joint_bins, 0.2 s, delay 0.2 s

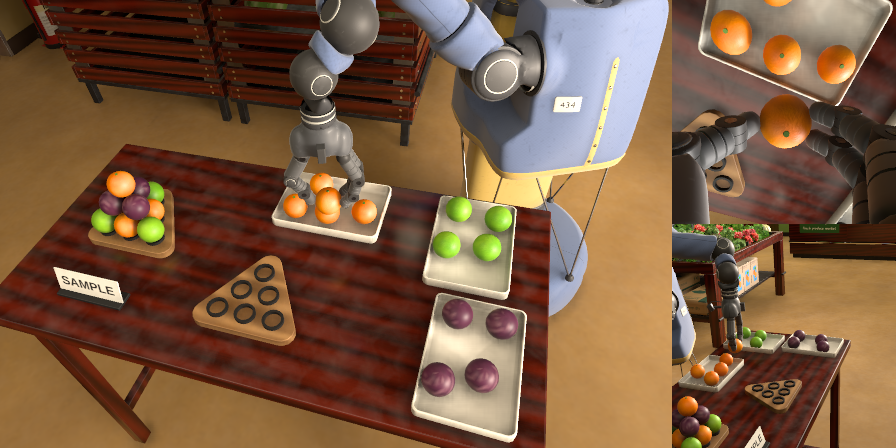R joints 14 138 -18 111 -71 44 20, 444 -698 143, 0 1 -100, 10 100 1, 45, tips 0 -34 176, 15 33 178, -15 33 178. Torso joints 338. Base. Camera 1162 -739 833, -68 5 -73, 13 99 -6

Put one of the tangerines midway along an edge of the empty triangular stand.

109 127 131 103 129 133 114 50 128 128 128 128 128 128 128 128 128 128 128 128 128
